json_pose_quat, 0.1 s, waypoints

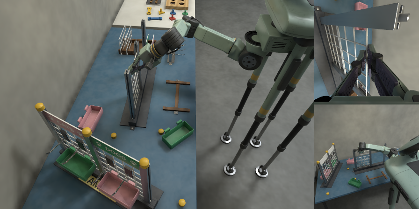R 801 224 298, 71 0 -70, 70 1 71, 4. Base. Camera 598 973 931, 8 -66 -75, -99 -12 0
{"arm": {"position": [0.801, 0.224, 0.298], "rotation": [0.275, 0.650, 0.655, 0.272], "gripper": 0.004}, "base": [0.000, 0.000, 0.000]}

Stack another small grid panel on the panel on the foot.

{"arm": {"position": [0.801, 0.224, 0.290], "rotation": [0.274, 0.650, 0.655, 0.270], "gripper": 0.000}}
